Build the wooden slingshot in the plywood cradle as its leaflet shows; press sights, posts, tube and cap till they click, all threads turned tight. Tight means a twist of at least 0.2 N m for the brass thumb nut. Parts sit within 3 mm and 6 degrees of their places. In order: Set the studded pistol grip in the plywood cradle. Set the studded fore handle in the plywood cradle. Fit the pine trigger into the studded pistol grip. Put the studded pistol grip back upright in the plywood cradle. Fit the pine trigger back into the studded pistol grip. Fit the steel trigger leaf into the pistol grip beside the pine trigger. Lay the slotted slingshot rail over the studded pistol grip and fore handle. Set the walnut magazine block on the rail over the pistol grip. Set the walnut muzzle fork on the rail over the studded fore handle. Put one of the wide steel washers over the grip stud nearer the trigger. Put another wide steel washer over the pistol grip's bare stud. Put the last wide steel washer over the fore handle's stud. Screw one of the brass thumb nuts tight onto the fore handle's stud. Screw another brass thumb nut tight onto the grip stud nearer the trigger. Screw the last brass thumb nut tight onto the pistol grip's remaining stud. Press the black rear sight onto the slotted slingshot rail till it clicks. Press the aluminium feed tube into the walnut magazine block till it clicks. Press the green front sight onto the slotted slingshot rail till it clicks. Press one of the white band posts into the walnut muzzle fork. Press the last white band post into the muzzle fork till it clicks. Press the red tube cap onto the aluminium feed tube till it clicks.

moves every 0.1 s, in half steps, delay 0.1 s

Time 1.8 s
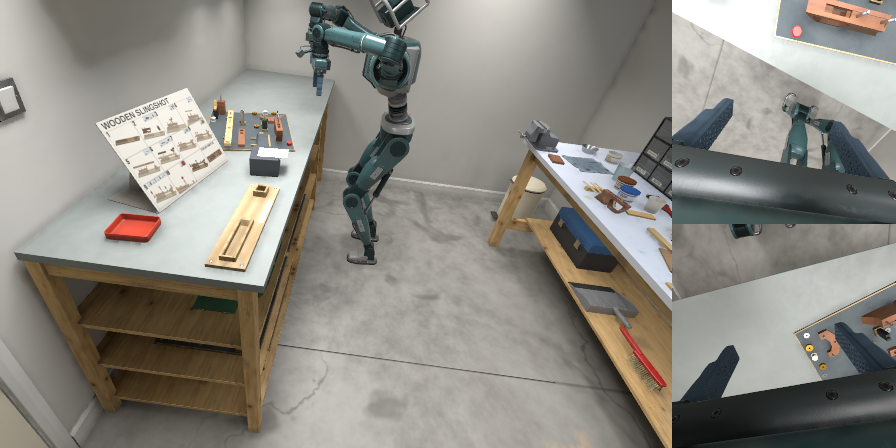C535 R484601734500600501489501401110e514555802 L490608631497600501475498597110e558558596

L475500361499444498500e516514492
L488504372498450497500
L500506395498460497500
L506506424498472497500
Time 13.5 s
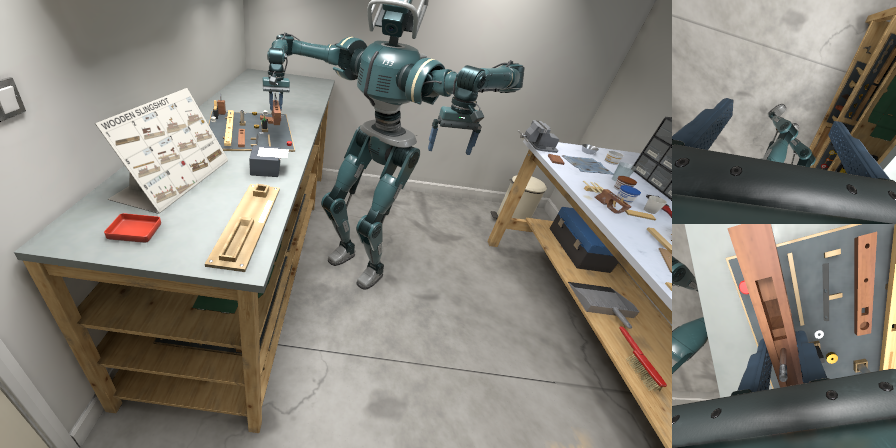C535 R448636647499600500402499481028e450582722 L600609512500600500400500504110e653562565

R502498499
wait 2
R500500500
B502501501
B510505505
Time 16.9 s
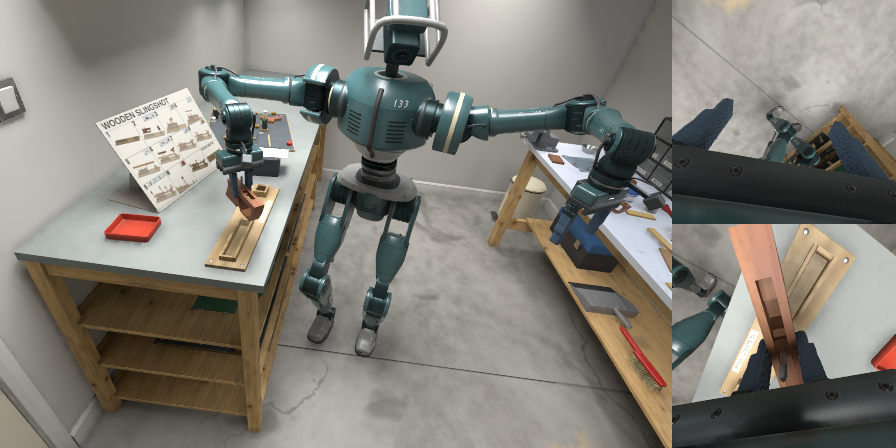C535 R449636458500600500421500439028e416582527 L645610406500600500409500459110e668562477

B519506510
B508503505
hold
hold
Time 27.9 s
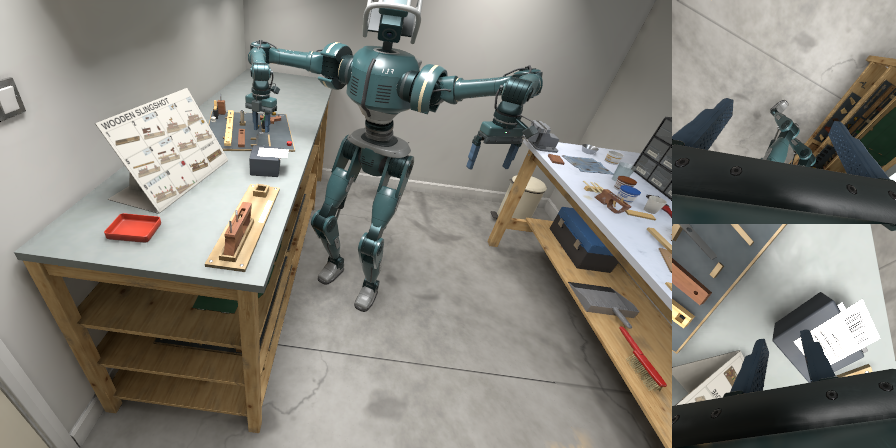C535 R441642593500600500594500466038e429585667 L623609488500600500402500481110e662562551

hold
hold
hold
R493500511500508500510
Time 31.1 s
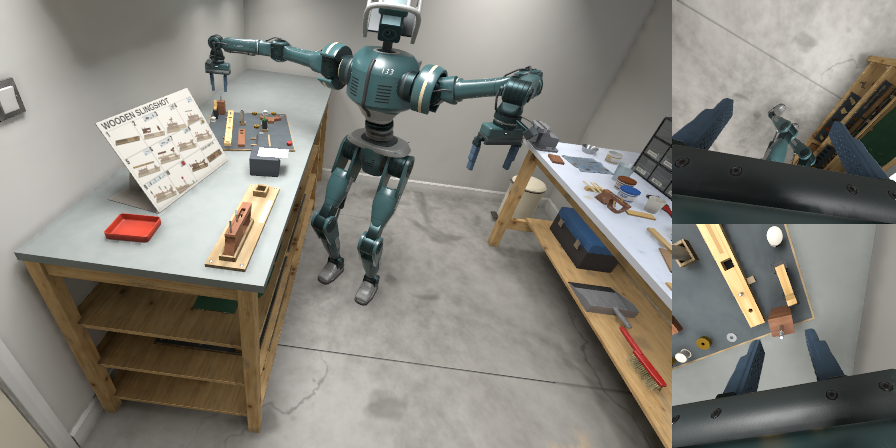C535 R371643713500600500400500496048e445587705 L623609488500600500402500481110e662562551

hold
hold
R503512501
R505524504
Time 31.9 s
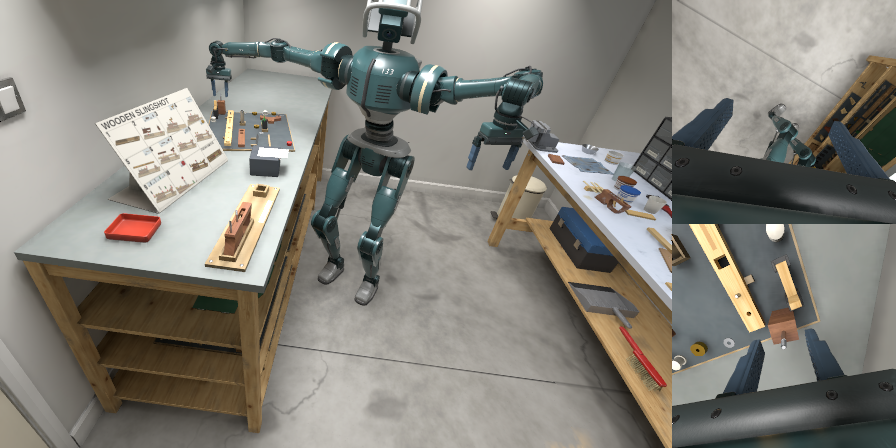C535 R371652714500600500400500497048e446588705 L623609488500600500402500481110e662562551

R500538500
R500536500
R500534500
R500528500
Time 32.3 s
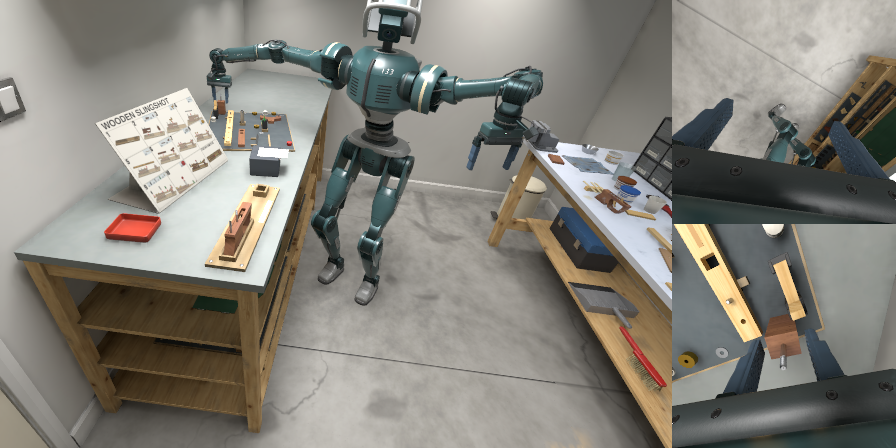C535 R371659714500600500400500496048e444589704 L623609488500600500402500481110e662562551

R500516500
hold
hold
R500500500500500500474
hold
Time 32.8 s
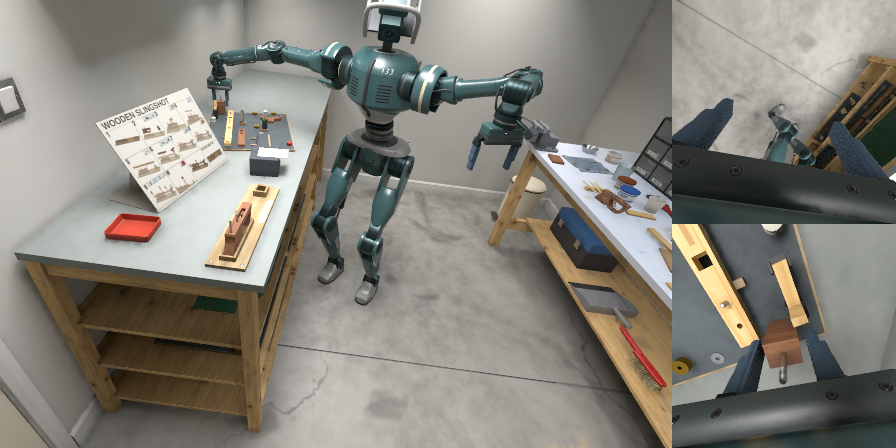C535 R371661714500600500400500496048e444589703 L623609488500600500402500481110e662562551

hold
hold
hold
hold
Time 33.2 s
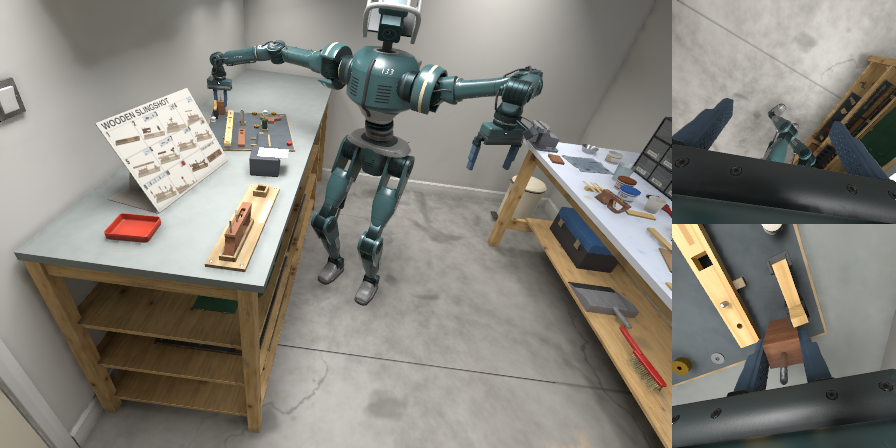C535 R371661714500600500400500496033e444589703 L623609488500600500402500481110e662562551

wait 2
R500482500
R500462500
R500434500e516502516
R502412499
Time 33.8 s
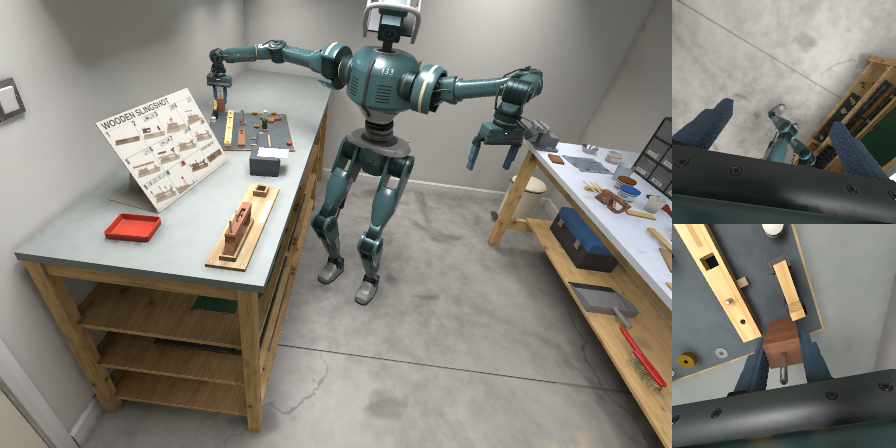C535 R371654713500600500400500496033e445589705 L623609488500600500402500481110e662563551

R506406494500498500500
R509414483500496500500
R520440455500490500500
R530468426500484500500
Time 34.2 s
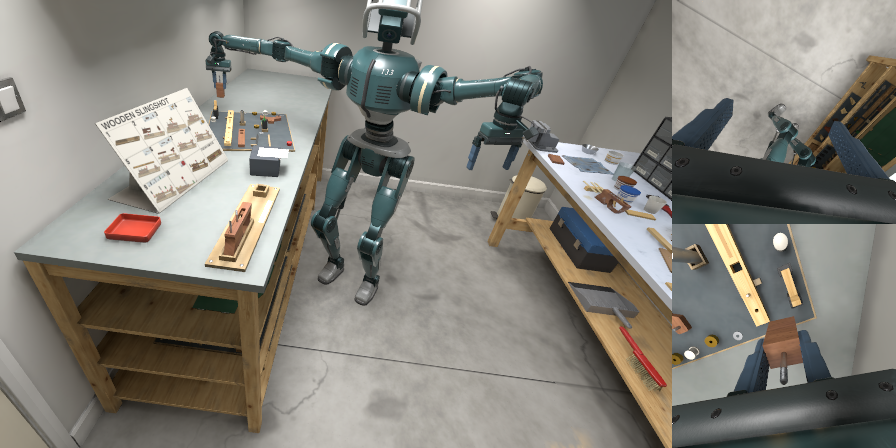C535 R373637709500600500400500493033e449588709 L623609488500600500402500481110e662563551

R543488400500478500500e526508528 Le500498500
R550498384499474498500e520510518
R553500375499472498500e511506510
R555502374499472498500
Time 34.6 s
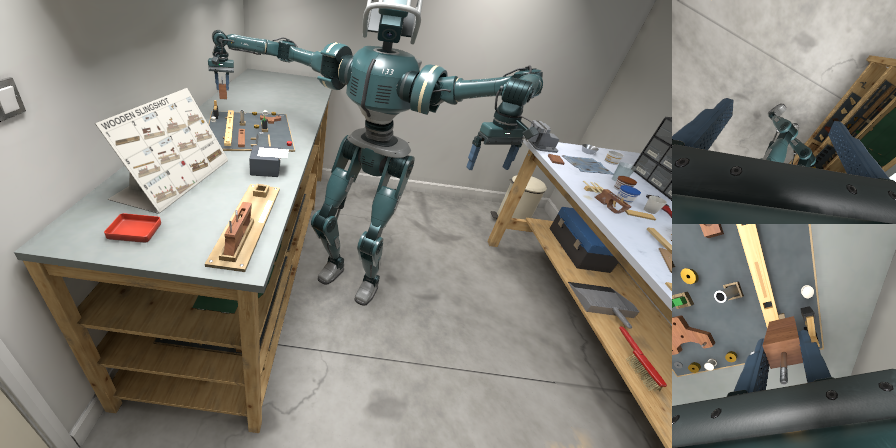C535 R383635686499600500403499476033e453589713 L623609488500600500402500481110e662562551

R555502374499472498500
R554500372499472498500
R554500372499472498500
R552500373500472500500
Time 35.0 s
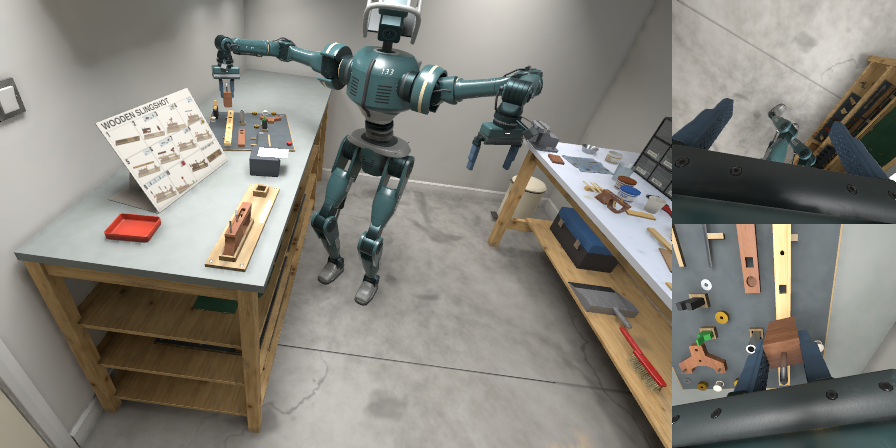C535 R394635660500600500410500457033e450588710 L623609488500600500402500481110e662562551

R553500375500472500500
R553500375499472498500
R553500375499472498500
R553500375499474498500
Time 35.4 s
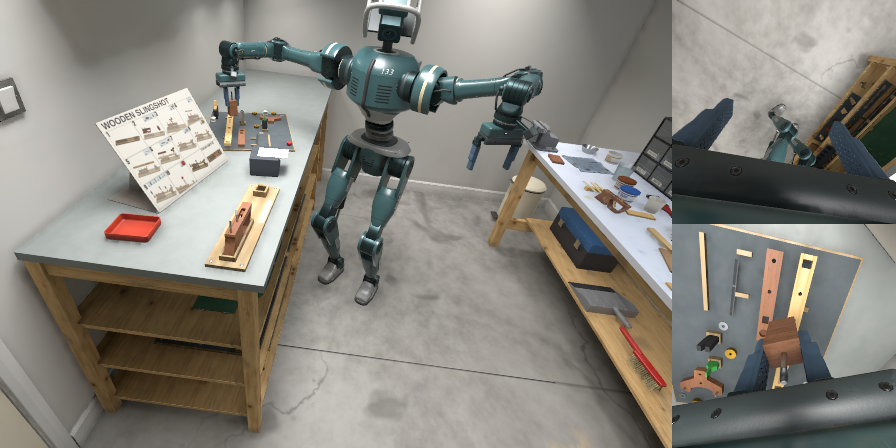C535 R406635633500600500421500439033e441587699 L623609488500600500402500481110e662562551

R552500376500474500500
R552500376500472500500e458490411 Le499500498
R553500378500472500500
R552496376498472501500
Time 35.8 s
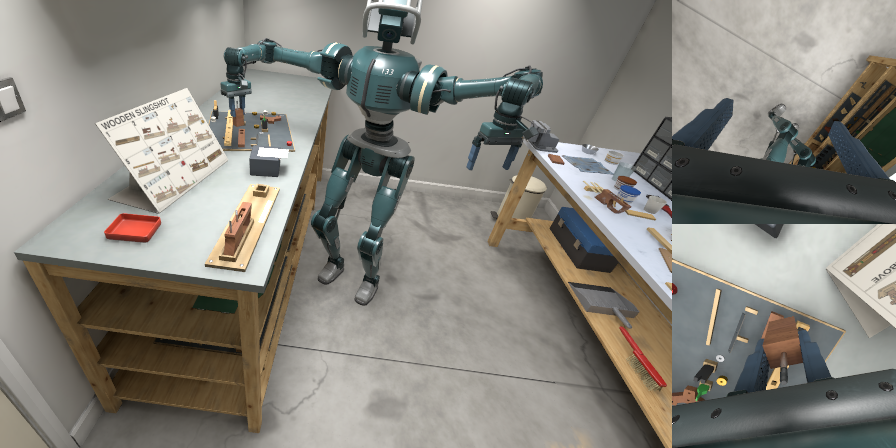C535 R417635607500600501434500424033e432585680 L623609488500600500402500481110e662562551

R553500378497472499500
R552500376499474498500
R552500376500474500500
R552498376498472501500
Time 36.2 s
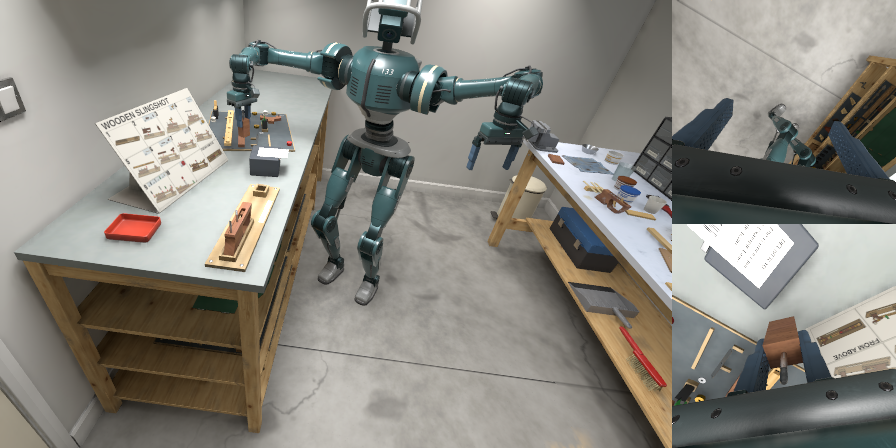C535 R428635580500600501451501413033e429584655 L623609488500600500402500481110e662562551

R553498378498472501500e513490382
R553500378500474500500
R552502376500474500500
R552510376497472499500
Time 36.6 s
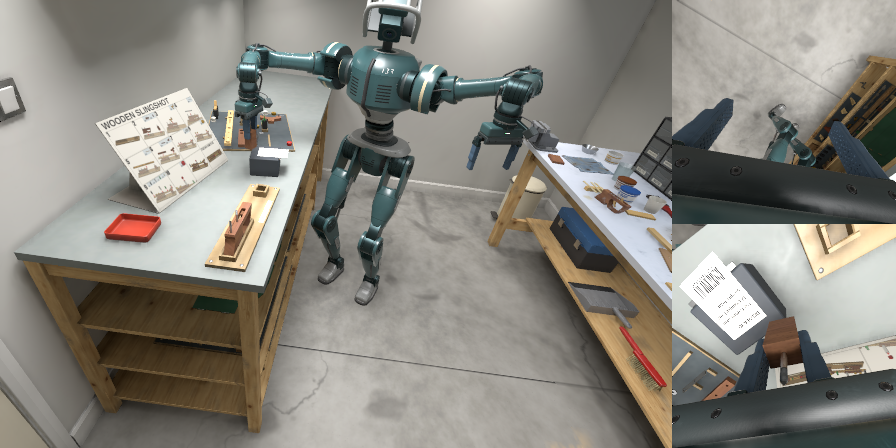C535 R439635554500600501469501405033e434583629 L623609488500600500402500481110e662562551

R549524380497472499500
R547542388498476501500
R538558407498480501500
R527566432498484501500
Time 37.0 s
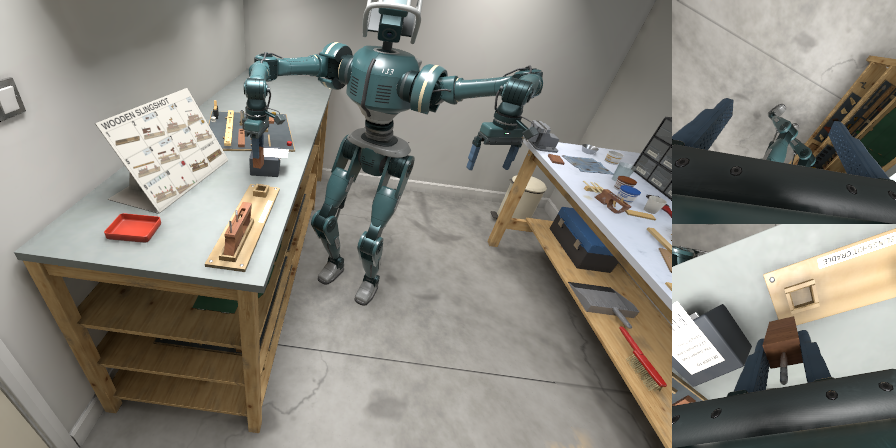C535 R450643531500600500487501401033e447587606 L623609488500600500402500481110e662562551

R512560462
R502544485
R498524497
hold
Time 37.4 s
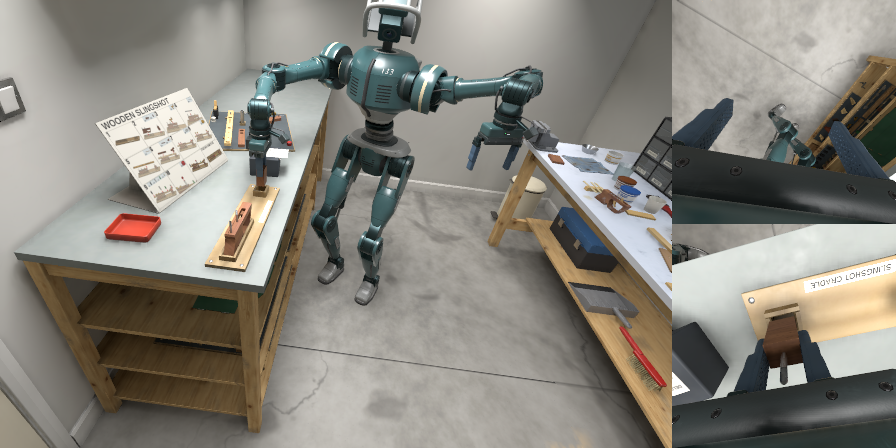C535 R451653526500600500490500400033e452592601 L623609488500600500402500481110e662562551

hold
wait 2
R497502499
R497506499
R500510500
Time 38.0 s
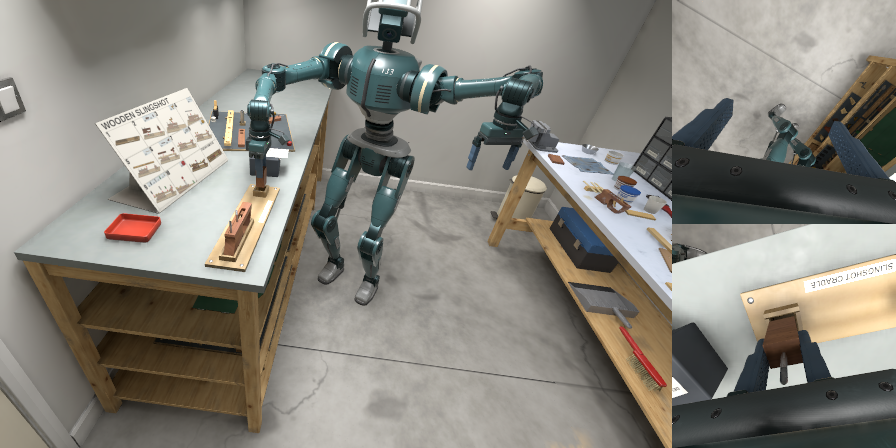C535 R451653526500600500490500400033e453592601 L623609488500600500402500481110e662562551

R500512500
R500512500
R498510501
R498510501
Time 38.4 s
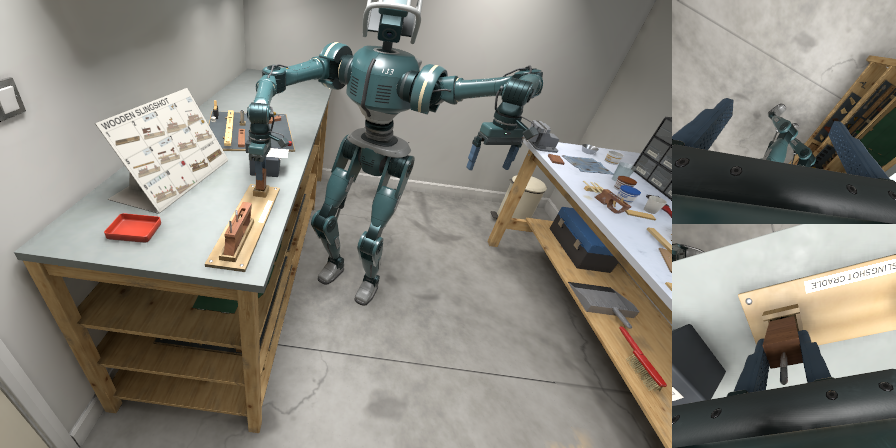C535 R451656526500600500490500400033e453593601 L623609488500600500402500481110e662562551

R498510501
R500512500
R500512500
R500512500
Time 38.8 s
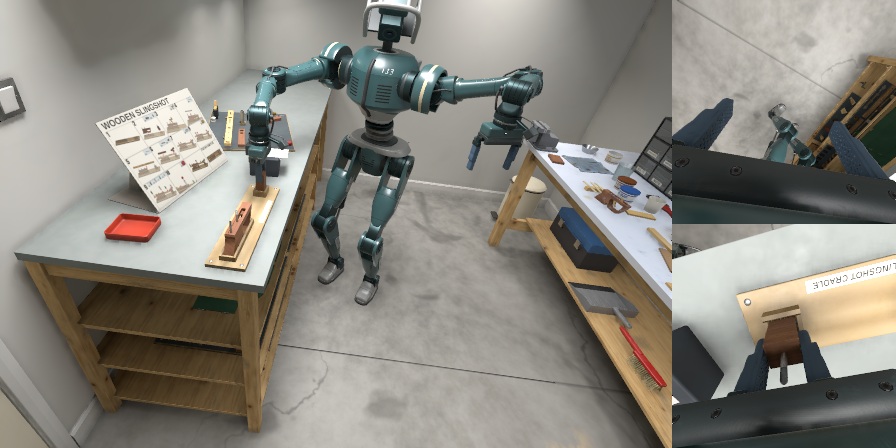C535 R451658526500600500490500400033e453594601 L623609488500600500402500481110e662562551

R500510500
R500510500
R500510500
R500512500
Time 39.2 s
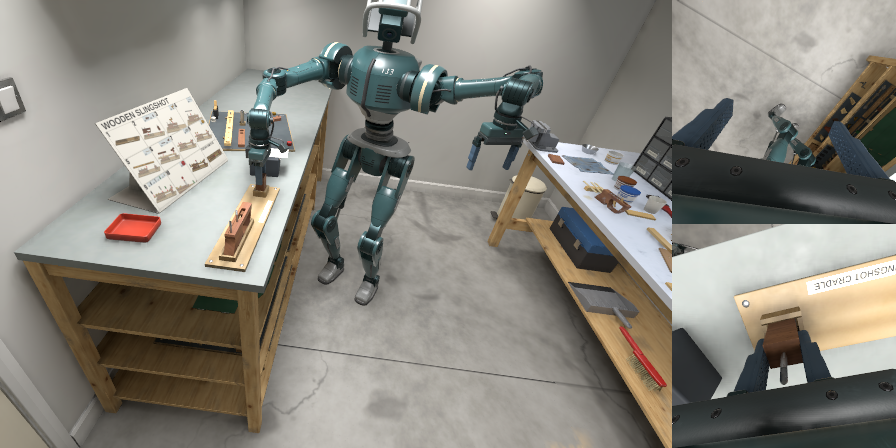C535 R451660526500600500490500400033e453596601 L623609488500600500402500481110e662562551

R500508500
R500504500
hold
hold
R500500500
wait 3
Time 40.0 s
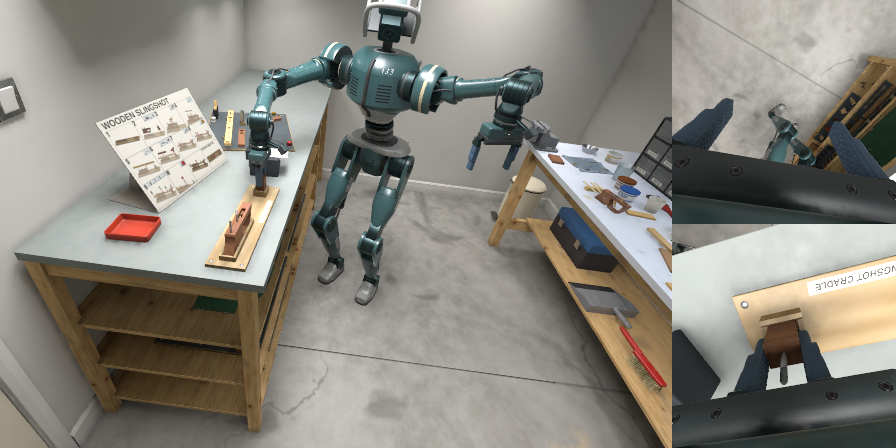C535 R451661526500600500490500400033e453596600 L623609488500600500402500481110e662562551

R500500500500500500511
hold
hold
hold
R500496500
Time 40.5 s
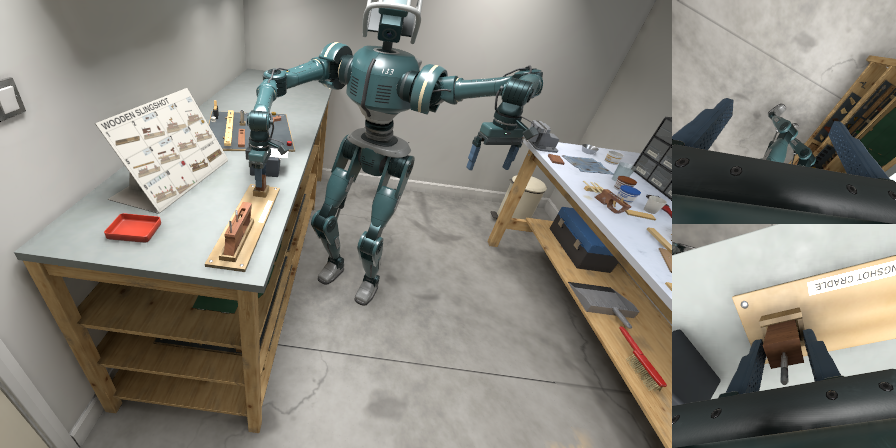C535 R451661526500600500490500400044e453596600 L623609488500600500402500481110e662562551

R500482500
R499460498
R500432500
R498416508500500500482
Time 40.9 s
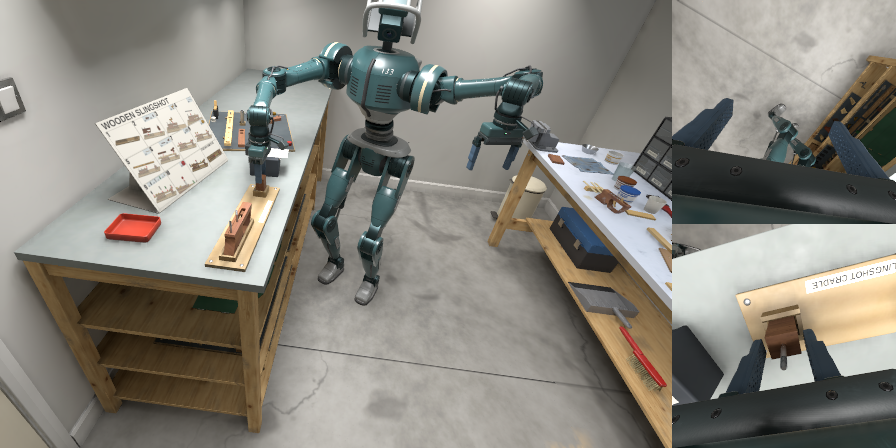C535 R451653526500600500490500400044e453592601 L623609488500600500402500481110e662562551

R488416526500504500500
R478436548500510500500
R465464574500516500500
R458488593502518499500
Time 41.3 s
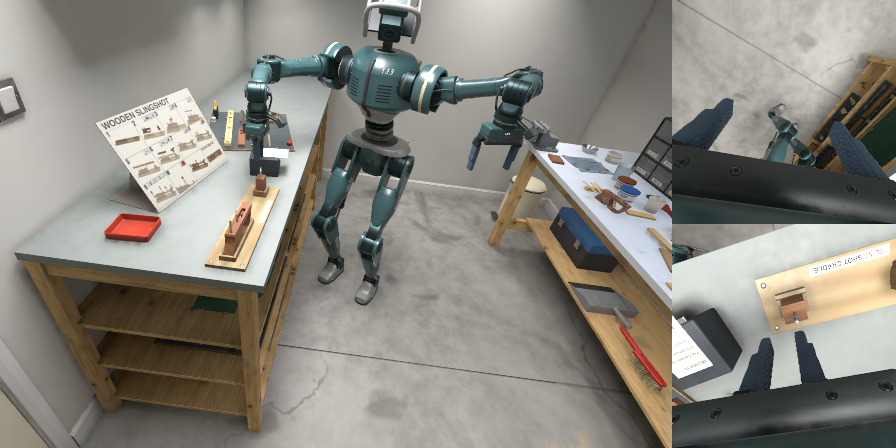C535 R447640535499600500484500401026e444585611 L623609488500600500402500481110e662562551

R453498600502520499500
R451502601500522500500
R451504601500522500500
R453504600502522499500
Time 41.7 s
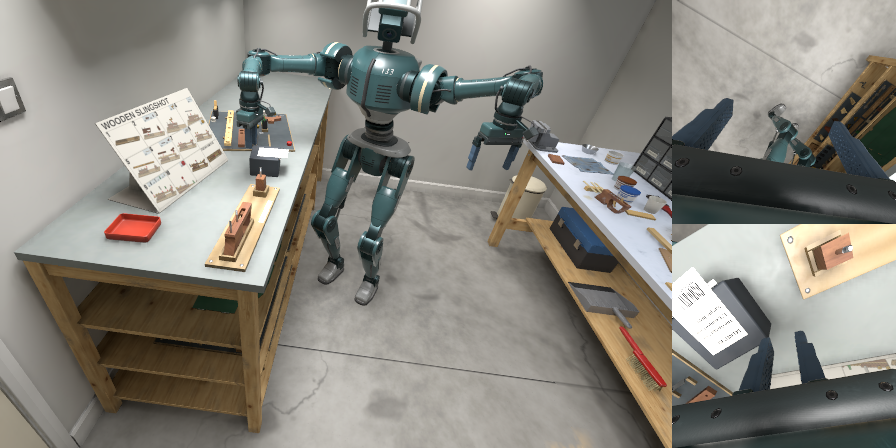C535 R436640557499600499469499405026e432586632 L623609488500600500402500481110e662562551

R453504600502520499500
R454504602500520500500
R452504603500520500500
R453504600502522499500
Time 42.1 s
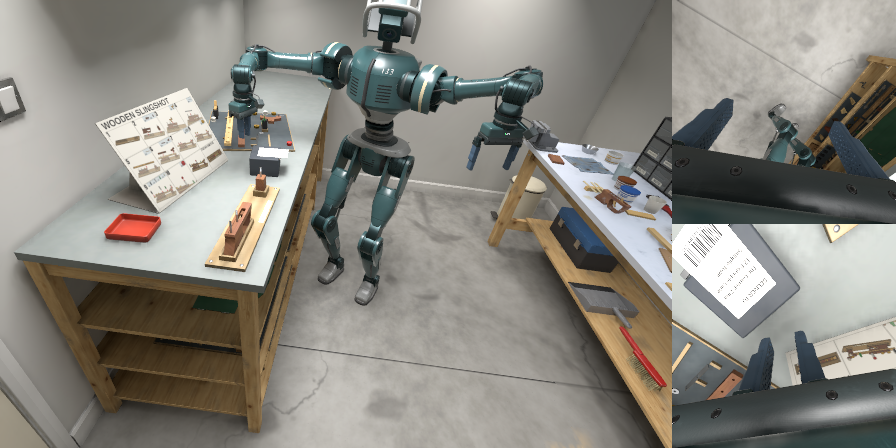C535 R426640578499600499455499411026e429586654 L623609488500600500402500481110e662562551

R453504600502522499500
R453504600502520499500
R451504601500520500500
R453504600500522500500
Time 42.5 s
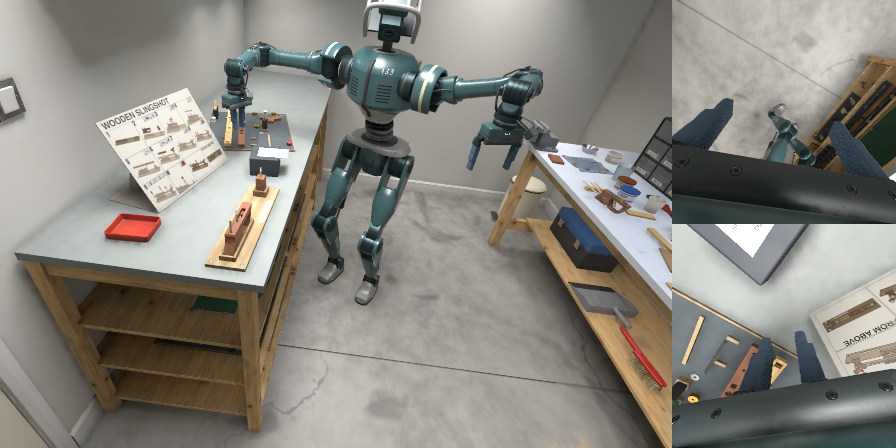C535 R416641600500600500441500419026e430587674 L623609488500600500402500481110e662562551

R453506600500522500500
R453506600502520499500
R452508603502520499500
R454508602501522502500
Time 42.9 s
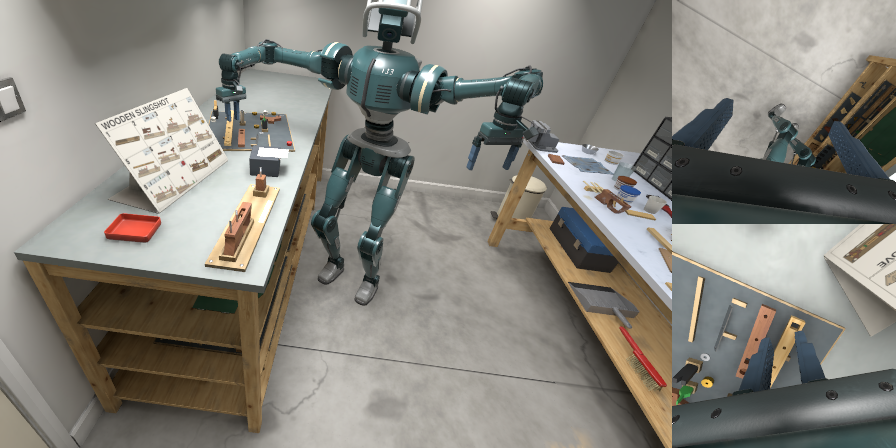C535 R406642621500600500430500429026e436587690 L623609488500600500402500481110e662562551

R453508600501522502500
R453508600500520500500
R453508600500520500500
R451508601500522500500e527504537 Le499500498
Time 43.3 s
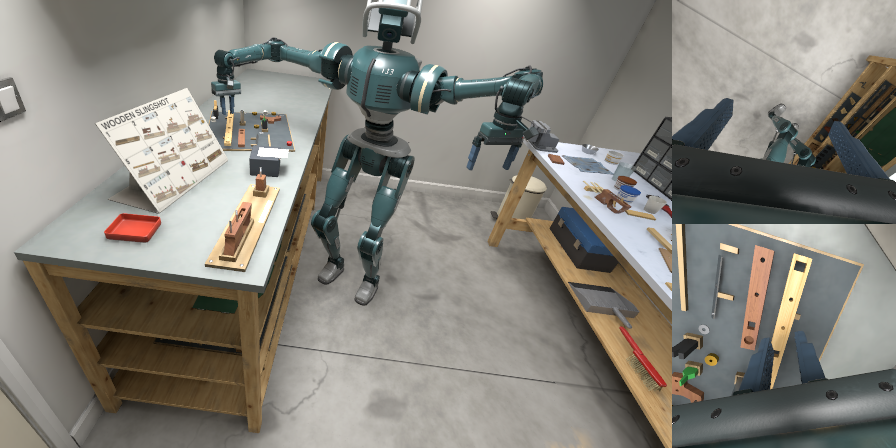C535 R396644643500600500419500441026e443586702 L623609488500600500402500481110e662562551

R451508601500522500500
R453510600500520500500
R453510600501520502500
R453508600501522502500
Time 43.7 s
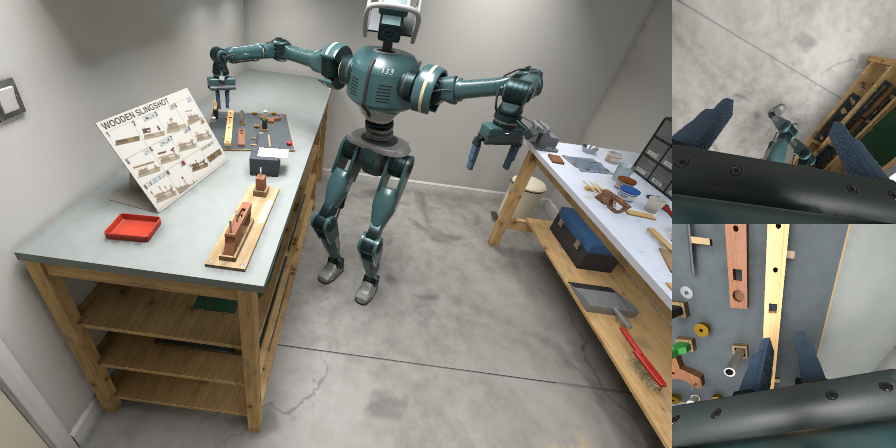C535 R386646665500600500411500454026e448587708 L623609488500600500402500481110e662562551

R453508600500522500500
R453508600500520500500
R453508600500520500500
R452510599501520502500
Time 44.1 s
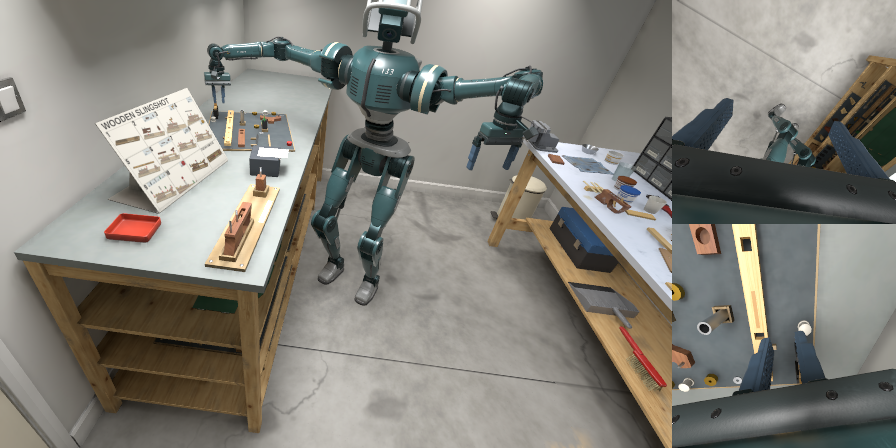C535 R376648686500600499405500469026e448586708 L623609488500600500402500481110e662562551

R455510592501520502500
R462508581502518499500
R472506559502512499500
R481504535501506502500
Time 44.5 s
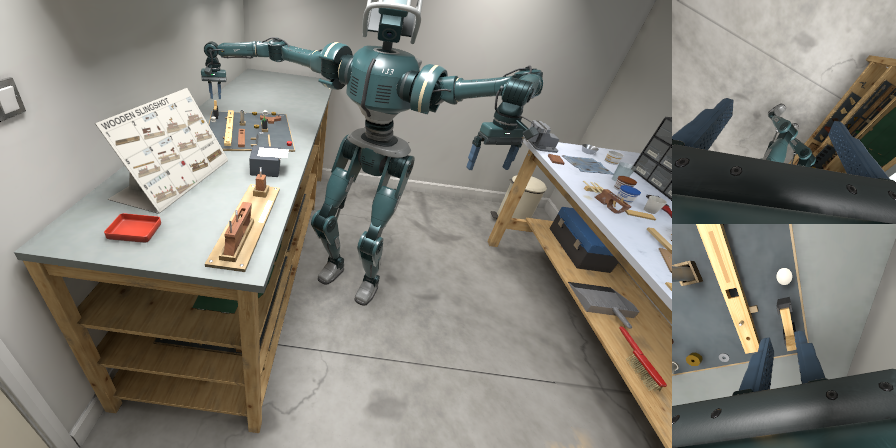C535 R368649703501600500402501481026e442587701 L623609488500600500402500481110e662562551

R490500515
hold
hold
hold
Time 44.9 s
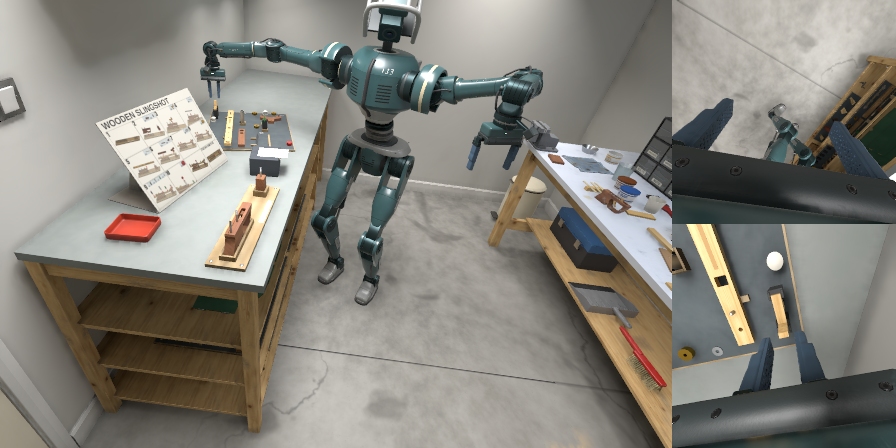C535 R367649705500600500402500481026e441587700 L623609488500600500402500481110e662562551

hold
R500512500
R500522500
R500530500
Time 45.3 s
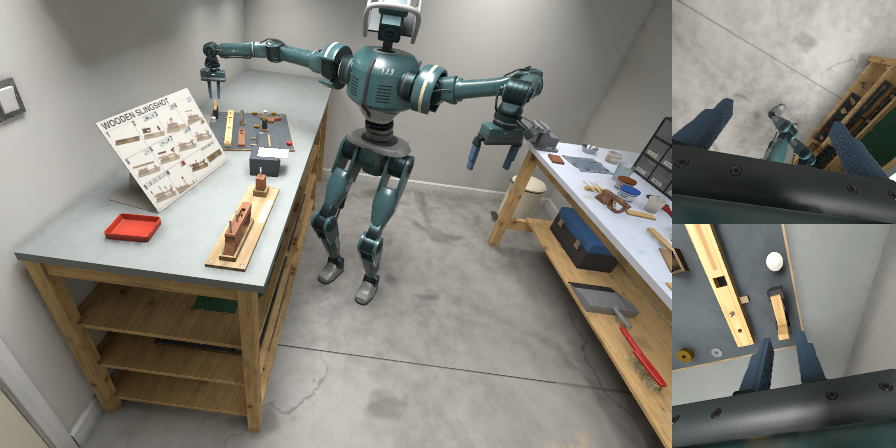C535 R367651705500600500402500481026e441587699 L623609488500600500402500481110e662562551

R502532499
R502530499
R500524500
R498514501
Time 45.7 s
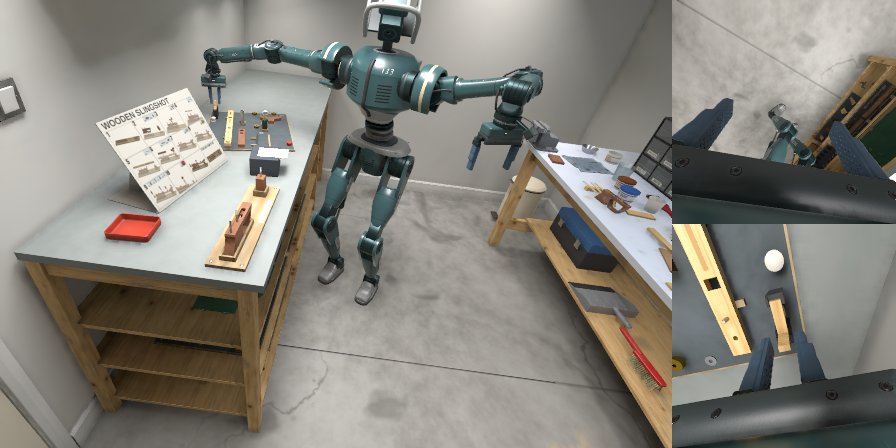C535 R367658705500600500402500481026e441588698 L623609488500600500402500481110e662562551

hold
hold
R502500499500500500474
hold
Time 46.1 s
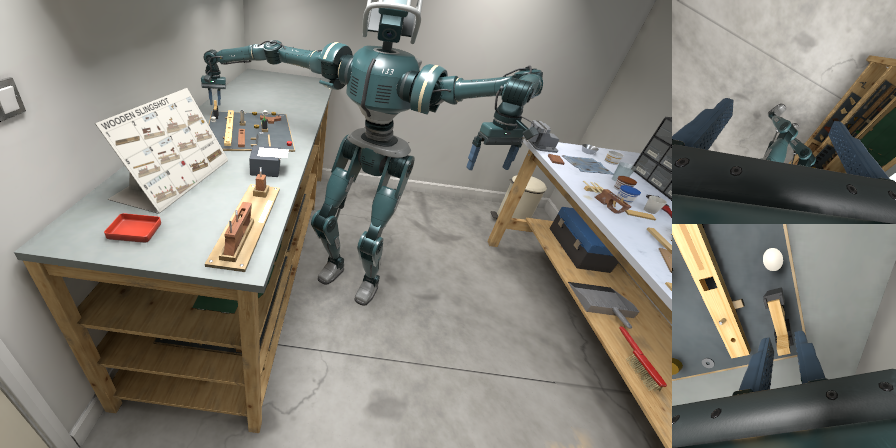C535 R367658705500600500402500481020e440588698 L623609488500600500402500481110e662562551

hold
hold
hold
hold
R500488500
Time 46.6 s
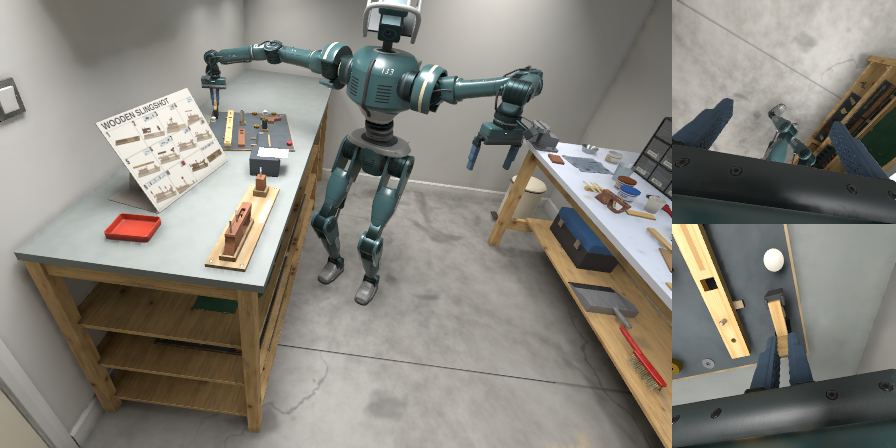C535 R367658705499600500402500481011e440588698 L623609488500600500402500481110e662562551

R500474500
R500456500
R502444499
R507434489499502498500
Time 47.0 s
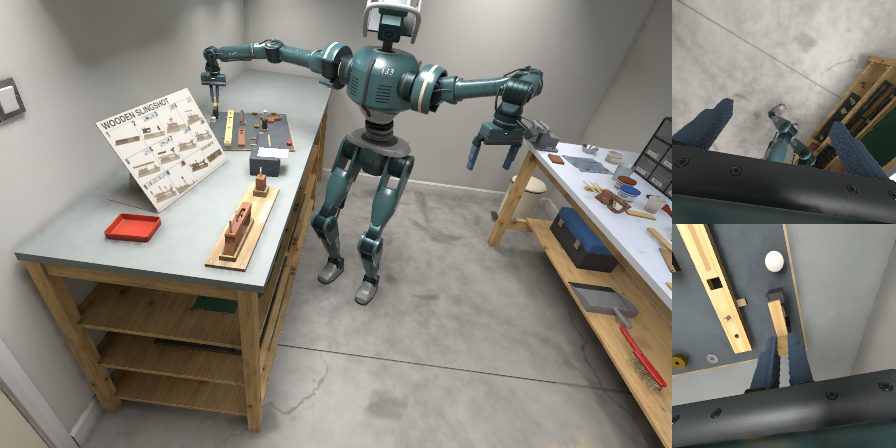C535 R367651705499600500402499481011e442587700 L623609488500600500402500481110e662562551

R519432473e518500526
R535450449500504500500e532504542 Le500504500
R551470425502506499500e538504547
R560484410499506498500e534500538
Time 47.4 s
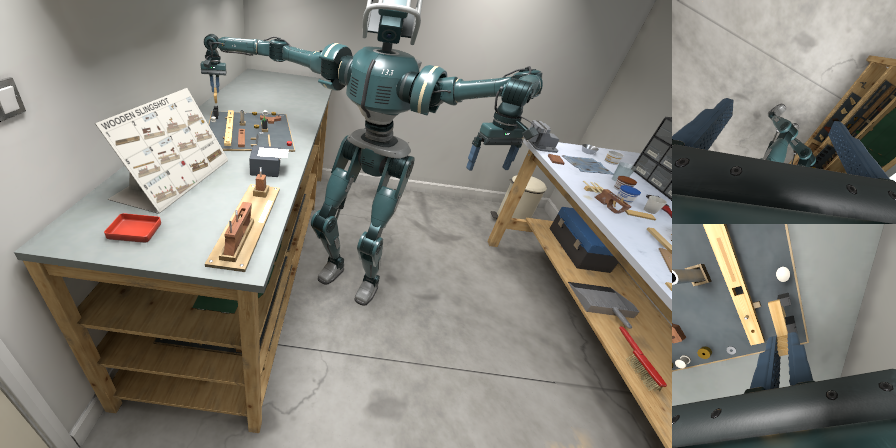C535 R372640697499600500401499484011e448587708 L623609488500600500402500481110e662563551

R563492406499506498500e525502527
R564492404499508498500e517502518
R565492403499508498500e510502508
R565492403499508498500e502500503
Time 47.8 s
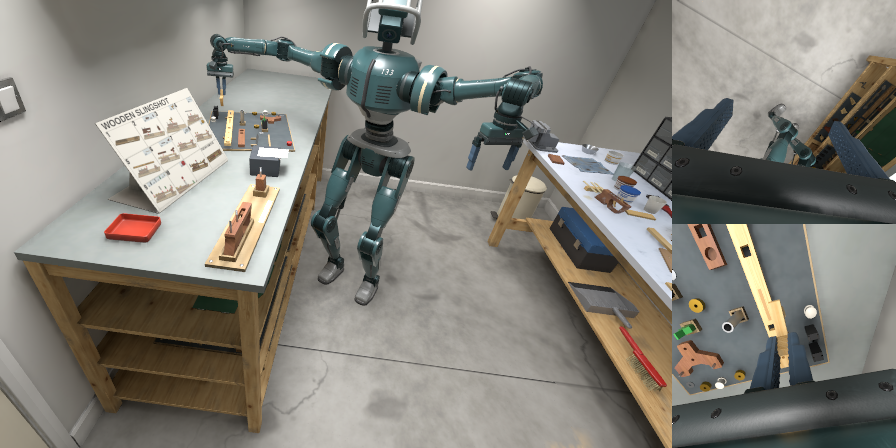C535 R385637677499600500401499489011e452587712 L623609488500600500402500481110e662563551

R565492403499508498500e495500496
R564492401499508498500e488498488
R563492402499506498500e481498481
R564492404499506498500e476498475
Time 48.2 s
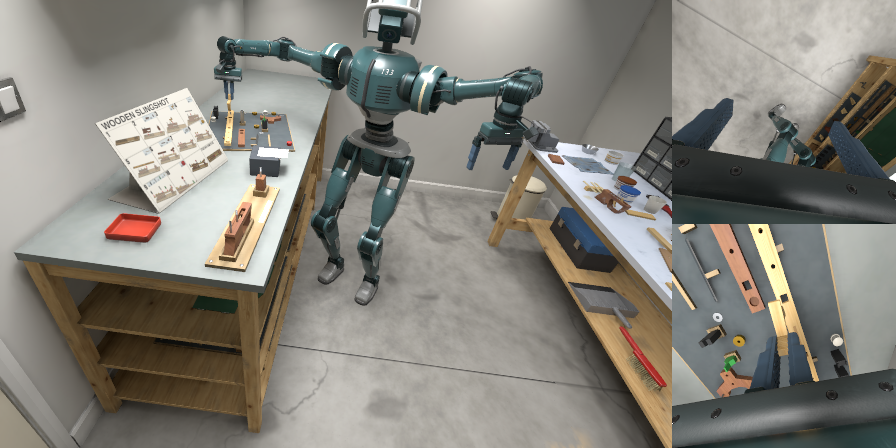C535 R398635657499600500400499495011e450587711 L623609488500600500402500481110e662563551

R564490404499508498500e472498468
R564490404499508498500e467496461
R562492405499508498500e463496454
R562492405499508498500
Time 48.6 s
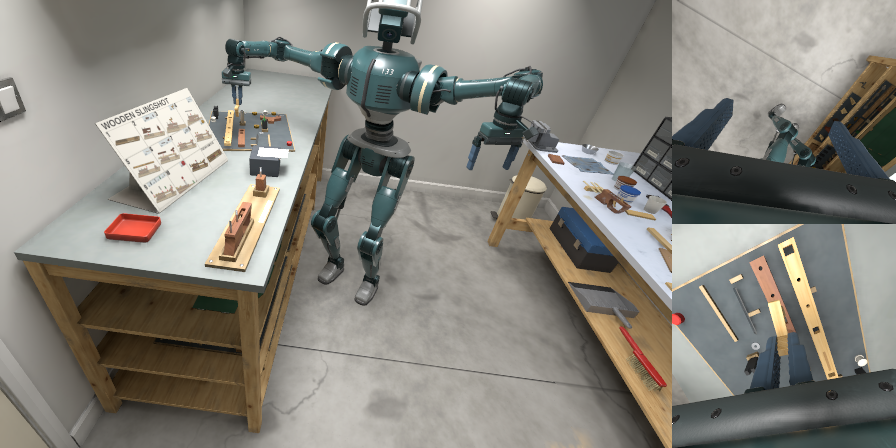C535 R412633637499600500400499500011e444587703 L623609488500600500402500481110e662563551

R563490406499508498500
R563490406499508498500
R562490405500508500500
R559492408500506500500e465490418
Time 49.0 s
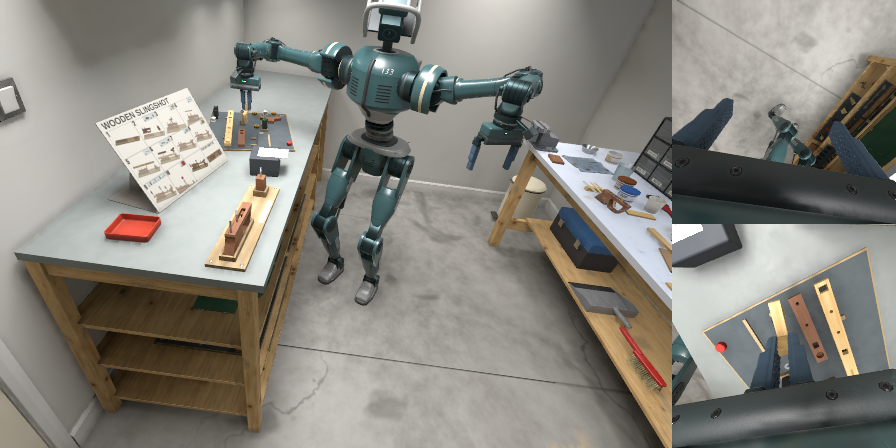C535 R425631617500600500400500506011e435586688 L623609488500600500402500481110e662563551

R553492417500506500500e473488423
R542492438499506498500
R527494460
R512498481
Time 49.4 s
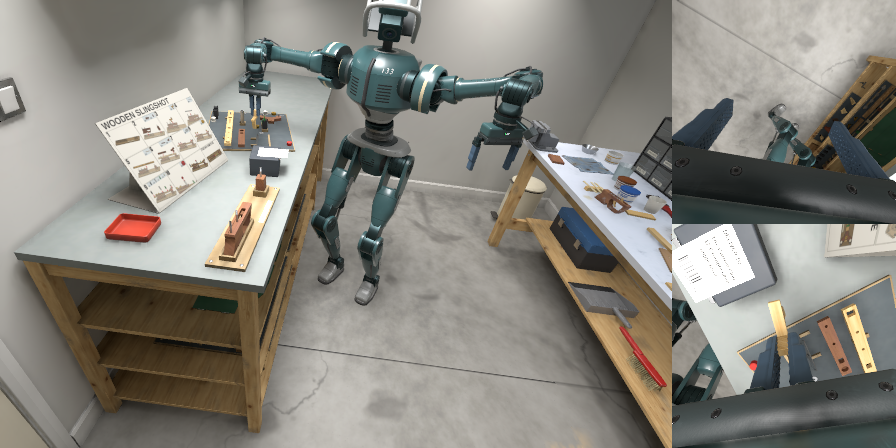C535 R436629601500600500400500510011e431584675 L623609488500600500402500481110e662562551

R503500493
hold
hold
B501501500
B505504500
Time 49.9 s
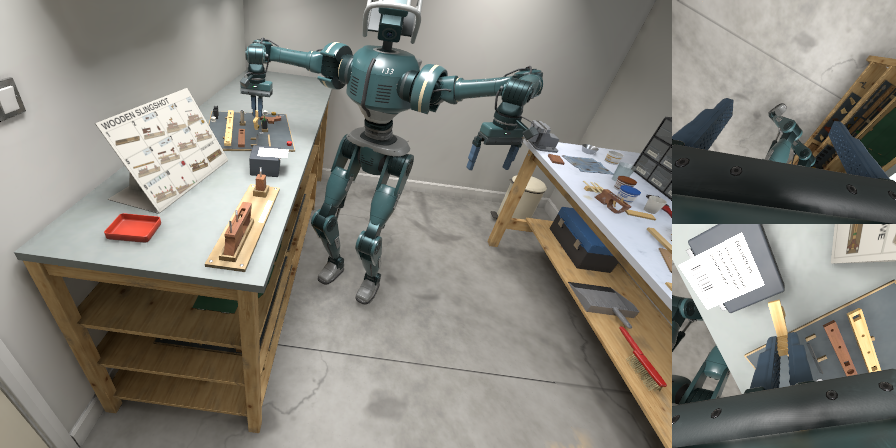C535 R436629599500600500400500510011e431584674 L623609488500600500402500481110e662562551

B510508500
B516512500
B522516500
B527520501
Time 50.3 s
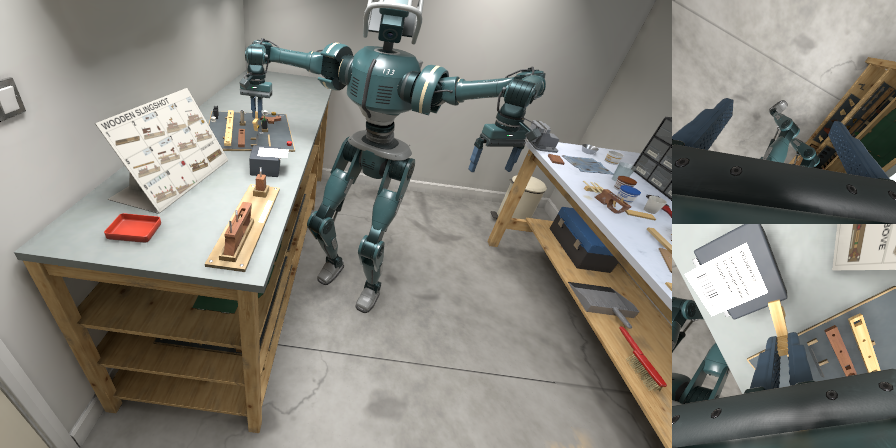C535 R437629593500600500400500510011e431584666 L623609482500600500402500481110e663562543

B531524501
B535527501
B539530500
B543532500
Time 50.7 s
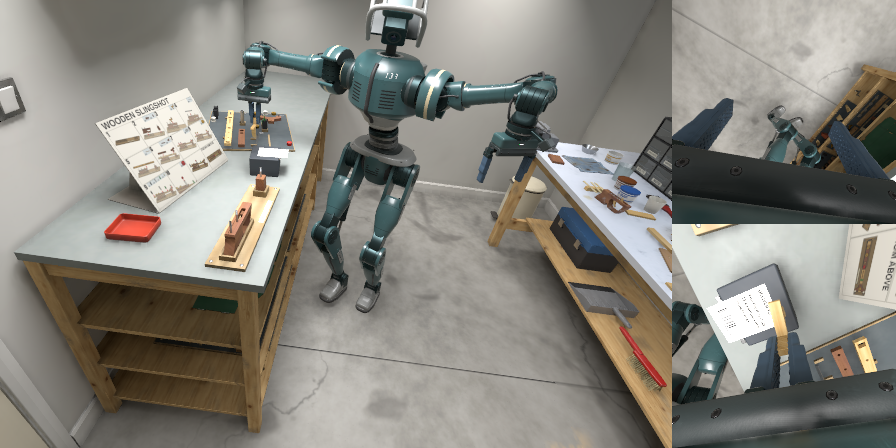C535 R438629576500600500400500510011e432584647 L625609465500600500402500481110e664562525

B546534500
B548536501
B549538501
B551539501
